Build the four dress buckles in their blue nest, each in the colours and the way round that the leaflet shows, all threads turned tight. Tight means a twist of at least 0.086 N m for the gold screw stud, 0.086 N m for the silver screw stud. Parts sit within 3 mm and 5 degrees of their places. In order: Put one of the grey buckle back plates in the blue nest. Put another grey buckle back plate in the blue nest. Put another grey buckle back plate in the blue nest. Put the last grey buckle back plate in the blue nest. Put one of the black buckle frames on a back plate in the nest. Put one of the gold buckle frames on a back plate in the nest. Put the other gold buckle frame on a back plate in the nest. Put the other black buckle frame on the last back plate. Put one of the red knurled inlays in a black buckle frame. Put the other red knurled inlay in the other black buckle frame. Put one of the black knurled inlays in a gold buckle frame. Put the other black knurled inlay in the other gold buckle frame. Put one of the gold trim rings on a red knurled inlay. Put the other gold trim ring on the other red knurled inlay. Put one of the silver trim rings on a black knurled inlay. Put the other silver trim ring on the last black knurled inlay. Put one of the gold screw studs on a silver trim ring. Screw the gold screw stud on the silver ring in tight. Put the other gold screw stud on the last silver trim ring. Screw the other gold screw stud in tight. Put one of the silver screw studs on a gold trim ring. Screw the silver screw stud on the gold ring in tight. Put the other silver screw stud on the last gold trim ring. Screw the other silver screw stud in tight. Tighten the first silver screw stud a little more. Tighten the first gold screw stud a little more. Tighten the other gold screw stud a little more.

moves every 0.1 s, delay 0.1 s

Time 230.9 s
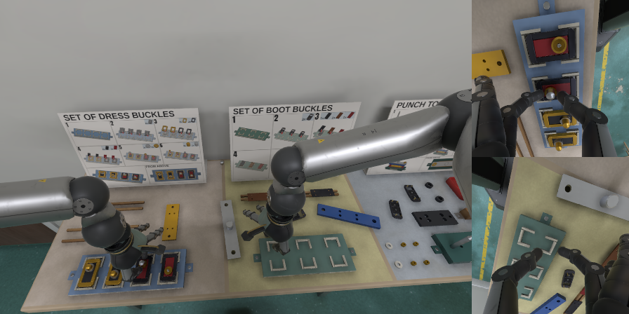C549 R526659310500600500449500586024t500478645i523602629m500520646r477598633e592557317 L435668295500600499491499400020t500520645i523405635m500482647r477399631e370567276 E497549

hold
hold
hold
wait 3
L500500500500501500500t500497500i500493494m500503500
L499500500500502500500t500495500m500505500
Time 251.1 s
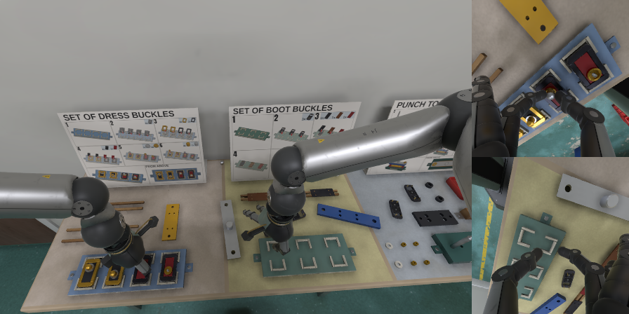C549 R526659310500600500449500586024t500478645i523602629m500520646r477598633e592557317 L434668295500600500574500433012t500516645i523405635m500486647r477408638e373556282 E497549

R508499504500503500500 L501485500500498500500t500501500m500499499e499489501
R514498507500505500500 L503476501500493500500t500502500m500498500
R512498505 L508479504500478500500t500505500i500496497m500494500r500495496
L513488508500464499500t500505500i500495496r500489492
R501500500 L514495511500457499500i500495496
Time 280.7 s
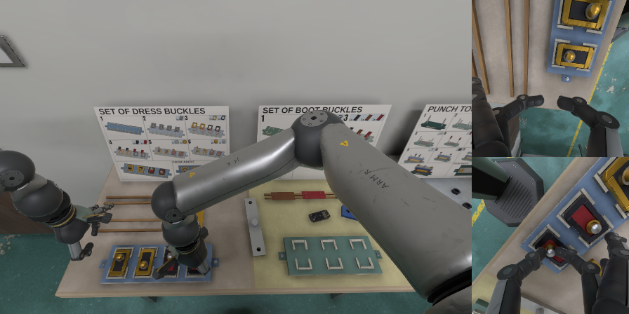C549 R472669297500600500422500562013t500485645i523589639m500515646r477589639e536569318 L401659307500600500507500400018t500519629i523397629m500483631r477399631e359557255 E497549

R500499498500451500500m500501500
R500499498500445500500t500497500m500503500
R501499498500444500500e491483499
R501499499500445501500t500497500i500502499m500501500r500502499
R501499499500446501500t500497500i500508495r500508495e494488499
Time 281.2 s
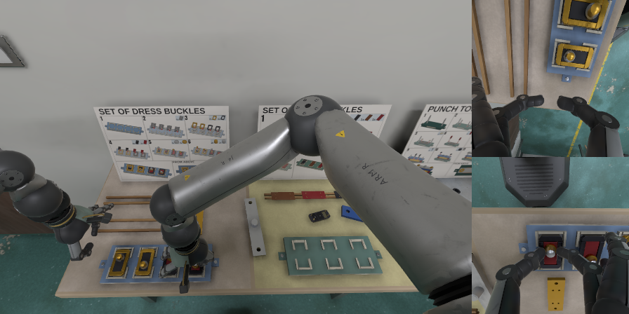C549 R472669296500600499402500479018t500482645i523589639m500518646r477589639e532560318 L401659307500600500507500400018t500519629i523397629m500483631r477399631e359557254 E497549

R501499499501445500500i500509494r500510493e496494499
R501499499501445500500i500509493r500509493e498502499
R501499499501446500500i500507495r500506495e501501500
R502499499500445500500r500504497e500500500
R502500498500445500500i500503498e497500499
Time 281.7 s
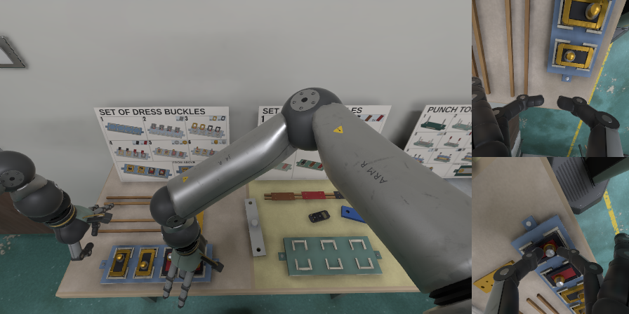C549 R472669296500600500467500406021t500480645i523600632m500518646r477600631e531558318 L401660307500600500508500400018t500519629i523397629m500483631r477399631e359557254 E497549

R501498500501445500500r500501499e500500500 L501498499
R501499500501445500500m500501500e501501500
R502500499500445500500e500501500
R501499500501445500500r500503498e501502500
R502500499501445500500i500501499
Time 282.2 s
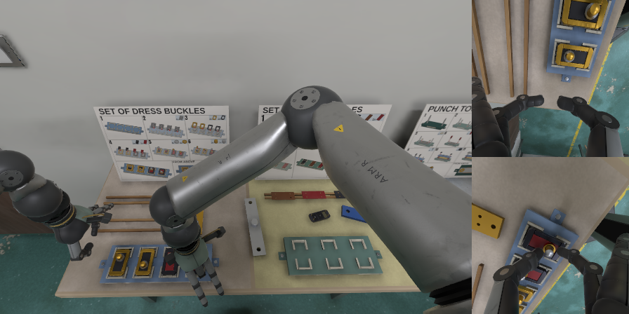C549 R473669296501600500563499423021t500480645i523602630m500518646r477600632e531557318 L401659307500600500507500400018t500519629i523397629m500483631r477399631e359557254 E497549

R501499499500446500500r500502498e500499500
R501499499500445500500e500501500
R501500499500445500500e501503500
R501499500501445501500e500497500
R501499500501445501500e500499500
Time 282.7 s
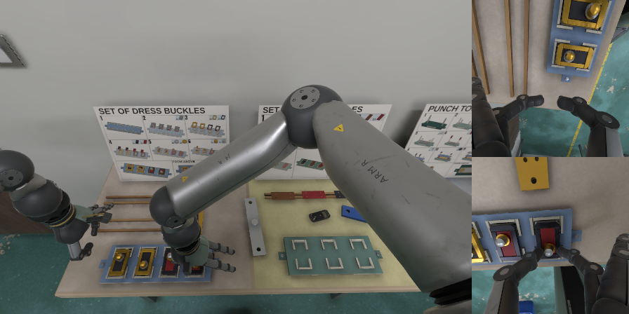C549 R473669296501600500599499514021t500480645i523601630m500519646r477603629e531557318 L401659307500600500507500400018t500519629i523397629m500483631r477399631e359557254 E497549

R501499500501445500500e500502500
R500500499500445500500e500501500
R500500499500448500500
R501499499501457500500
R501499499501469500500
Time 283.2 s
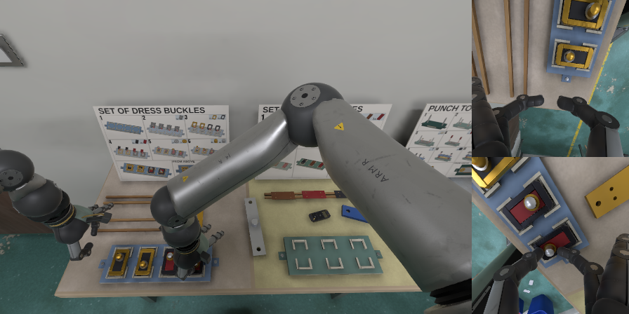C549 R472668297500600500540500592021t500480645i523601630m500519646r477603629e530555318 L401659307500600500507500400018t500519629i523397629m500483631r477399631e359557254 E497549

R501499499500483500500
hold
hold
R501498499500502500500t500503499m500499500
R500498499500503500500t500506499m500495500
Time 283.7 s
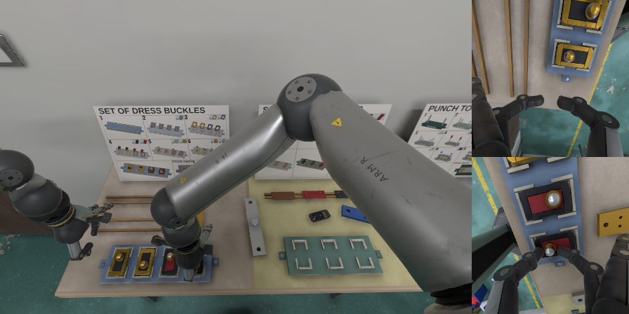C549 R472668297500600501511500599021t500480645i523601630m500519646r477603629e529552317 L401659307500600500507500400018t500519629i523397629m500483631r477399631e359557254 E497549

hold
Rt500505500m500495500
Rt500499500m500495500
Rt500501500m500499500
Rt500504499i500499500m500495498r500497503
R501499499500502500500i500497502r500494505
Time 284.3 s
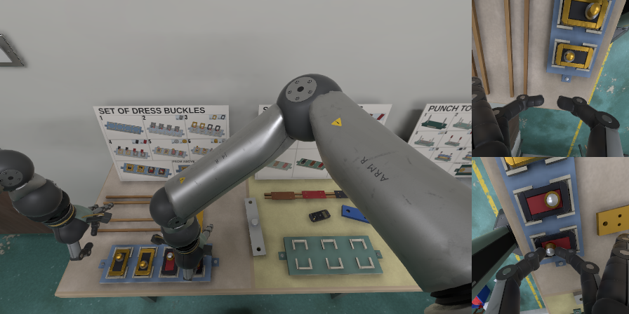C549 R472668297500600500514500599013t500483645i523601630m500514647r477603629e529552317 L401659307500600500507500400018t500519629i523397629m500483631r477399631e359557254 E497549

R501499499500511500500i500496503m500494498r500494505
R501499499500523501500t500504498i500498501r500495504
R501499499500538501500r500494504
R501500499500549500500i500502498m500495498r500495504
R502500500500553500500t500504499r500495503
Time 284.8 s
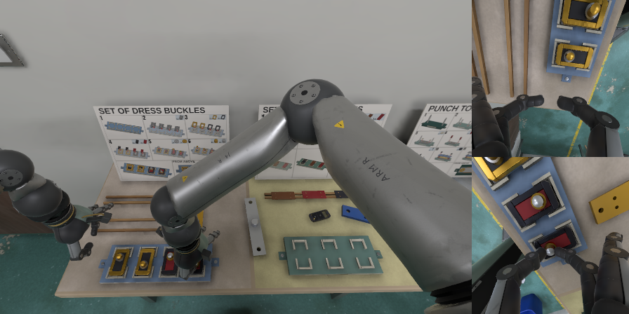C549 R472668297499600500546500589011t500485645i523592638m500514647r477595635e531555318 L401659307500600500507500400018t500519629i523397629m500483631r477399631e359557254 E497549

R501499499500554500500
R501499499499555500500
R502500499499554500500i500504497r500498501
R502500499500554500500
R502499499500555500500e500505499
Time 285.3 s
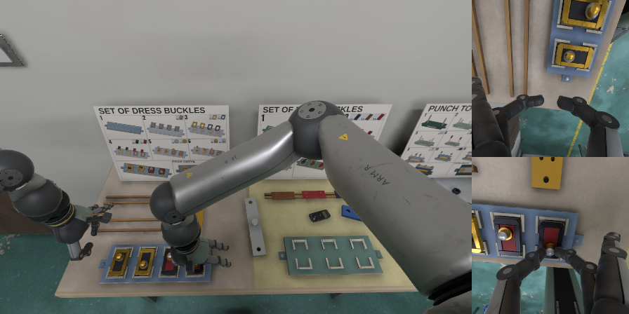C549 R472668296500600500600500509011t500484645i523591639m500513646r477590638e535565319 L401659307500600500507500400018t500519629i523397629m500483631r477399631e359557254 E497549

R501499499500555500500
R501500499500554500500e497499499
R501500499500554500500e497500499
R501500499499554500500e498497500
R501500499499555500500e500501500
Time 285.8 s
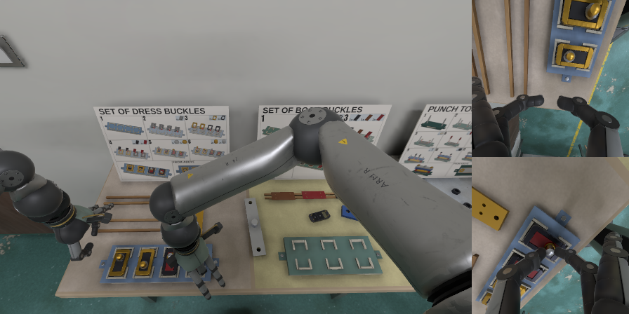C549 R472669296500600500567500426011t500484645i523591638m500513646r477589639e535568318 L401659307500600500507500400018t500519629i523397629m500483631r477399631e359557254 E497549

R501499499500555500500e499498500
R501499499500554500500e501501500
R501500499499554500500e501501500
R501500499499555500500e501502500
R501499499500554500500e499499500
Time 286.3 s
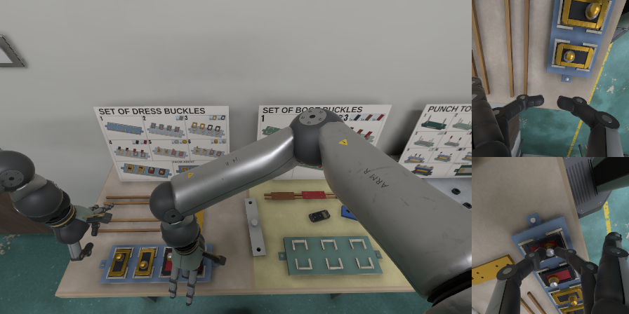C549 R472669296500600499463499407011t500484645i523591638m500513646r477589639e536568318 L401659307500600500507500400018t500519629i523397629m500483631r477399631e359557254 E497549

R501499499500555500500e500500500
R501499499500555500500e499498500
R501500499500554500500e501501500
R501500499500554500500e500500500
R501499500499554501500e500500500
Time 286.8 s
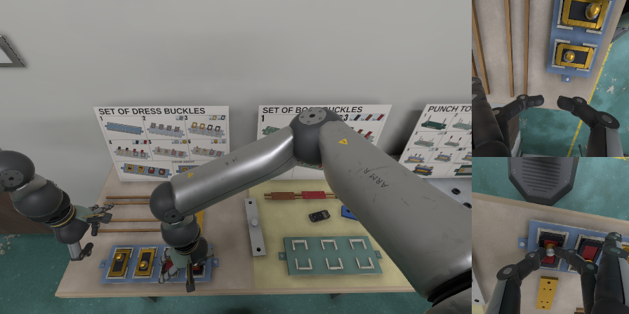C549 R472669297500600500402500483011t500485645i523591638m500514646r477589639e535568318 L401659307500600500507500400018t500519629i523397629m500483631r477399631e359557254 E497549

R501499500499553501500
R501499499500544500500e500500500
R501500499500532500500e496495500
R500499499500517500500
R501499499
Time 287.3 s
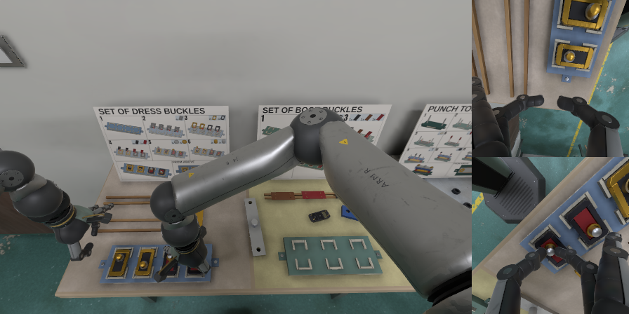C549 R472669297500600500422500562011t500485645i523591638m500514646r477589639e536568318 L401659307500600500507500400018t500519629i523397629m500483631r477399631e359557254 E497549

hold
hold
R501499499500501500500t500503499m500496499
Rt500501500i500501499m500499500
R501499499501491500500t500499500i500501500m500501500
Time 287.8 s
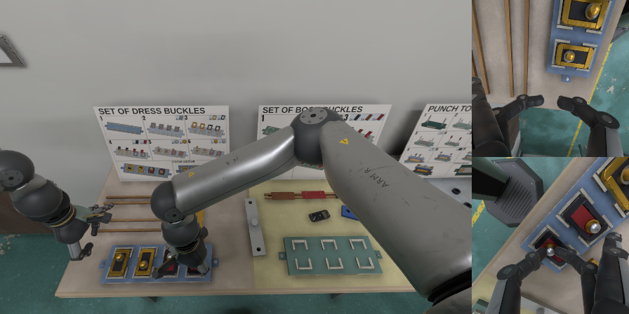C549 R472669297500600500425500566011t500485645i523591638m500514646r477589639e536568318 L401659307500600500507500400018t500519629i523397629m500483631r477399631e359557254 E497549

R501500499501477500500
R501500499500462500500t500499500i500501499m500501500
R500499499500451500500t500499500e492482500
R501499498500446500500t500497500m500503500
R501499498500445500500t500497500
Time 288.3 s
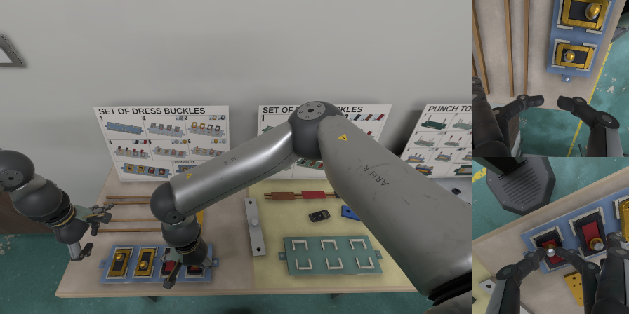C549 R472669297500600500402500521014t500484645i523591638m500516647r477589639e534563318 L401659307500600500507500400018t500519629i523397629m500483631r477399631e359557254 E497549

R501499499500445500500t500497500i500504498r500504498
R501499499501445501500i500507495r500509494e495492499
R502500498501445501500i500508494r500510493e497497499
R502499499500445500500r500508493e500500500
R501499499500444500500i500504496r500506495e500502500
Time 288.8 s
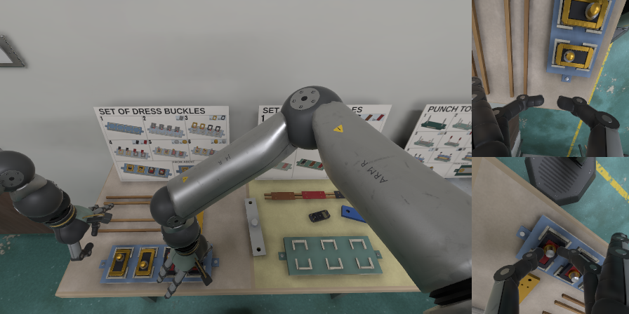C549 R472669296500600500431500427020t500480645i523597634m500518647r477596634e531558318 L401660307500600500508500400018t500519629i523397629m500483631r477399631e359557254 E497549

R501500499501445500500i500504496e500502500
R501498500501445500500e498502499
R501499499501445500500i500503498e498502499
R501499499501445500500e501502500
R502500499500445500500i500504496
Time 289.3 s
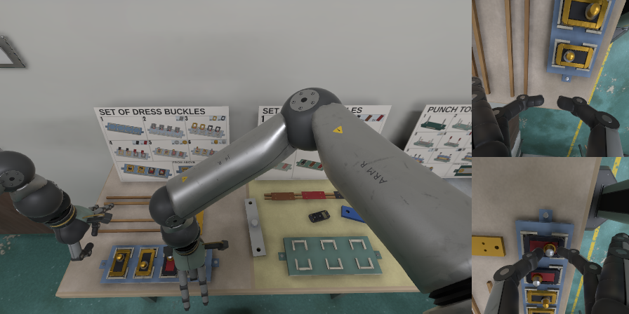C549 R472669296501600500527500404020t500480645i523599633m500518647r477602629e531558318 L401660307500600500508500400018t500519629i523397629m500483631r477399631e359557254 E497549

R502499500500445500500e499498500
R501499500501445500500e500501500
R501500499501445500500e501501500
R501499499500446500500e501500500
R501500499500446500500e500500500
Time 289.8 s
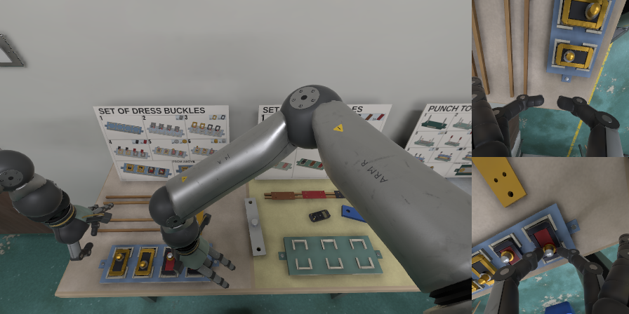C549 R472669297501600500597500474020t500480645i523602629m500518647r477602629e531557318 L401659307500600500507500400018t500519629i523397629m500483631r477399631e359557254 E497549

R501500500501445500500e500502500
R501499500501445500500
R501498499500445500500e501498500
R501499499500445500500e501503500
R501500499500447500500e501504500
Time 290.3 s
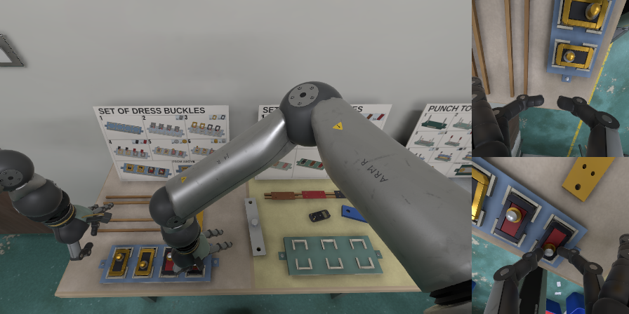C549 R472668297500600500572499569020t500480645i523602629m500518647r477602629e530556318 L401659307500600500507500400018t500519629i523397629m500483631r477399631e359557254 E497549

R501500500501456501500
R501499499500468501500
R500498499500483500500
hold
hold
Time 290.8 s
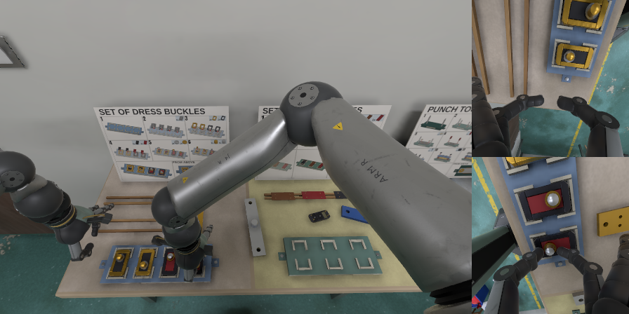C549 R472669297500600500511500599020t500480645i523602629m500518647r477602629e530555318 L401660307500600500507500400018t500519629i523397629m500483631r477399631e359557254 E497549

hold
R501500500500502500500t500504500m500496500
R501500500500503500500t500506500m500495500
Rm500495500
Rt500506500m500494500
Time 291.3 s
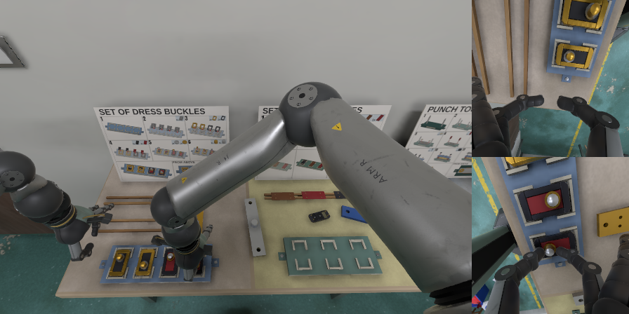C549 R472669297500600500513500599016t500482645i523602629m500516647r477602629e530556318 L401660307500600500507500400018t500519629i523397629m500483631r477399631e359557254 E497549

Rt500501500m500494500
R501499500t500504498i500499501m500496498
Rt500505498i500496503m500494497r500495504
R500499499500502500500i500495504r500494505
R501499499500512500500t500505498i500495504r500494505
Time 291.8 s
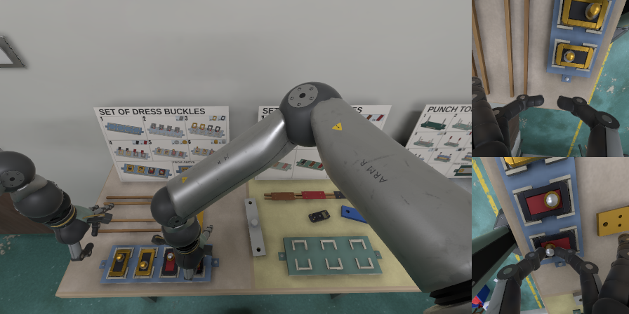C549 R472669297500600500514500599011t500484646i523600631m500513647r477600631e530556318 L401660307500600500507500400018t500519629i523397629m500483631r477399631e359557254 E497549

R501499499500524500500i500496503r500494505
R501500500500537500500i500496503r500494505
R501500500500548500500i500496503r500496503
R502499499500554500500i500496503r500499500
R501499500500555500500i500496503r500502499
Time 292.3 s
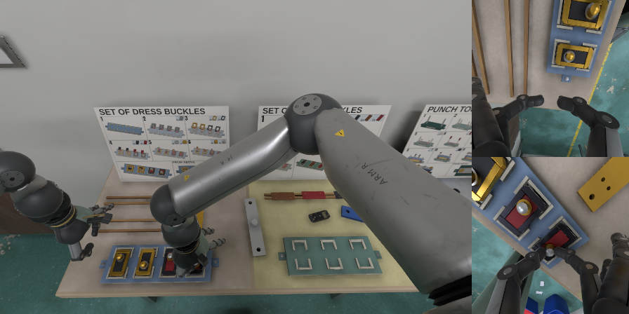C549 R472669297500600500569500572011t500484645i523594635m500513647r477592638e532561318 L401660307500600500507500400018t500519629i523397629m500483631r477399631e359557255 E497549

R501500500500555500500
R501500499500555500500i500496503
R501500499500555500500e501504500
R501500499500554500500e498499500
R501499499500555500500e498498500
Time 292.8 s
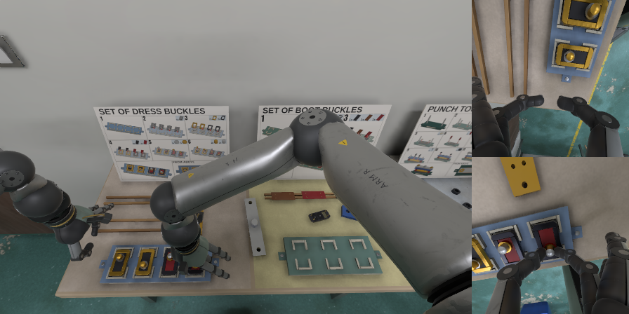C549 R472669297500600500597500478011t500484645i523589639m500513647r477593637e536568318 L401659307500600500507500400018t500519629i523397629m500483631r477399631e359557254 E497549

R501499499500555500500e498501499
R501499499500554500500e499498500
R501499499500555500500e500500500
R501499499499555500500e500500500
R501500499499555500500
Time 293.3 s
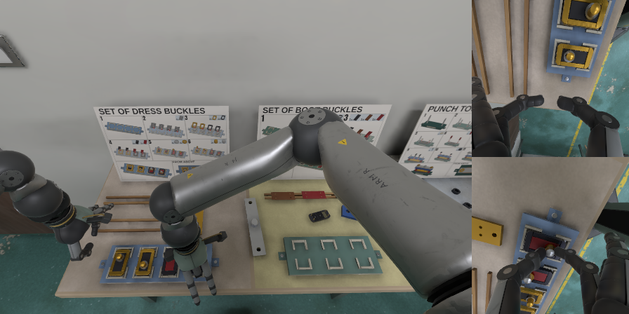C549 R472669297500600500541500409011t500485645i523589640m500513647r477593637e535568318 L401659307500600500507500400018t500519629i523397629m500483631r477399631e359557254 E497549

R501500499500555500500e500500500
R501499499500555500500e500500500
R500499499500554500500e498497500
R500500499499555500500e501502500
R501499500500555500500e499498500
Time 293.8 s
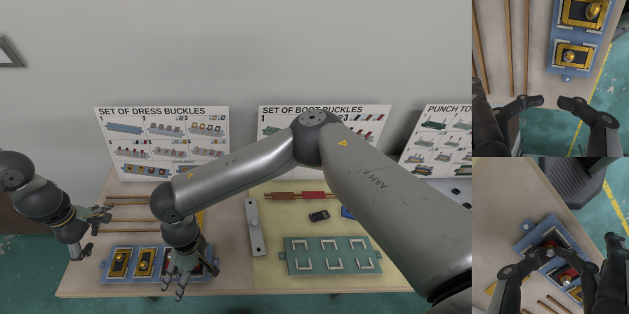C549 R472669297500600500436500423011t500485645i523589640m500514647r477593637e535568318 L401659307500600500507500400018t500519629i523397629m500483631r477399631e359557254 E497549

R501499500500556500500e501501500
R501499500500555500500e499498500
R501500499500554501500e501502500
R501499500500555501500e499499500
R501500500499554500500e500501500
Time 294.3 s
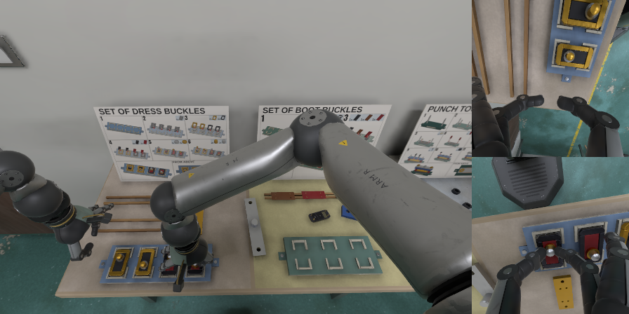C549 R472669297500600500401500515011t500485645i523589640m500513647r477593637e536568318 L401659307500600500507500400018t500519629i523397629m500483631r477399631e359557254 E497549

R501499500499543500500
R501499499500531500500
R501500499500517500500
hold
hold
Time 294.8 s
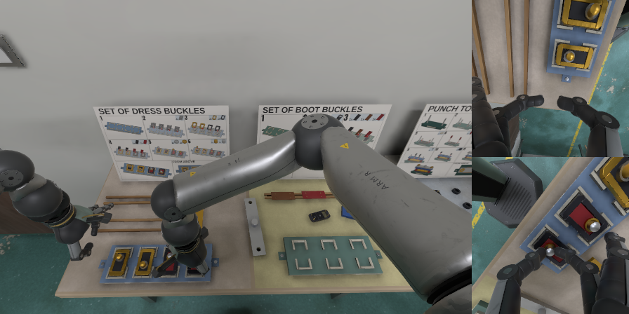C549 R472669297500600499427500568011t500485645i523589640m500513647r477593637e537571318 L401659307500600500507500400018t500519629i523397629m500483631r477399631e359557254 E497549

R500499499501501500500t500503499m500496499r500501499
R500499499501500500500t500501500m500498500r500501500
R501499499500490500500t500499500m500501500
R501500499500477500500r500501499
R501500499500463500500t500499500m500501500e495487501
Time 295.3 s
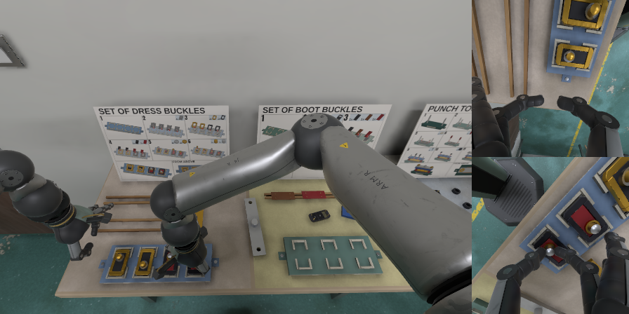C549 R472669297500600500421500561013t500483646i523589640m500514647r477592637e536570318 L401659307500600500507500400018t500519629i523397629m500483631r477399631e359557254 E497549

R501499499500451500500t500499500m500501500r500498501
R501499499500446500500t500497500m500503500r500498502
R501499498500445500500t500496500m500504500r500498502
R501499498500444501500e490482499
R501500499501445501500i500507496r500506495
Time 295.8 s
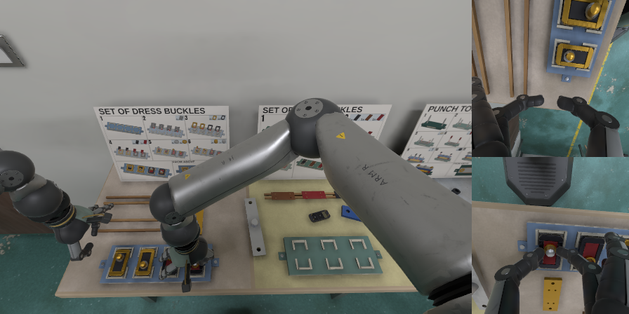C549 R472669297500600499404500473019t500481646i523589640m500518647r477591638e533563318 L401659307500600500507500400018t500519629i523397629m500483631r477399631e359557254 E497549

R501499499501445500500i500510493r500509493e492488498
R501499498500445500500t500500499i500510492e496494499
R502499499500446500500i500504497r500507494e500502500
R502500499501446500500i500506495r500504496e500502500
R501499500501445500500i500507494r500504496e500502500
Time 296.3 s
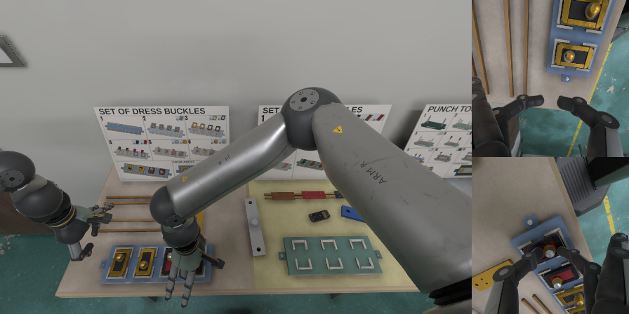C549 R472669297500600499474499404022t500480645i523597634m500519647r477599633e531558318 L401660307500600500507500400018t500519629i523397629m500483631r477399631e359557254 E497549

R501499499500445500500i500504496r500503498e501503500
R502499499500444500500r500502498e500499500
R502500499501445500500r500504496e497498499
R501500499501445500500e497498499
R501498500501445500500e501502500
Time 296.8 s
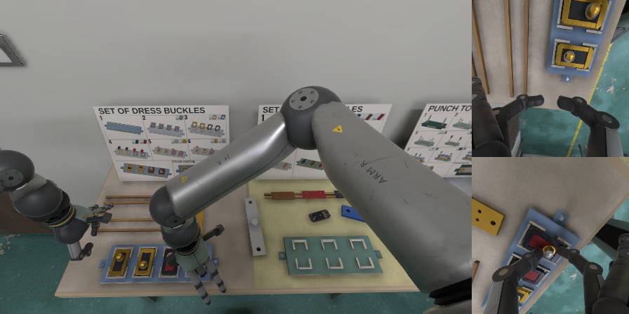C549 R472669296501600500569499428022t500480645i523602629m500519647r477600631e530558318 L401659307500600500507500400018t500519629i523397629m500483631r477399631e359557254 E497549

R501499500500445500500e500502500
R501499500500445500500e500500500
R501500499500444501500e500498500
R501499499501445501500e500500500
R501499500501446500500e500501500
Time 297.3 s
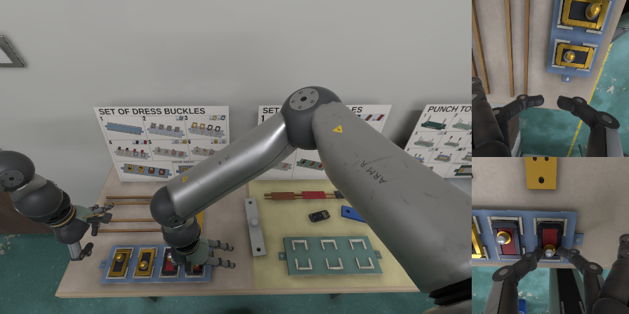C549 R472670297500600500597500522022t500480645i523602629m500519647r477602629e531558318 L401660307500600500508500400018t500519629i523397629m500483631r477399631e359557254 E497549

R501499499501445500500e500500500
R501499500500445500500e500499500
R501499500500447500500e500498500
R501500499500457500500
R501499499501469500500
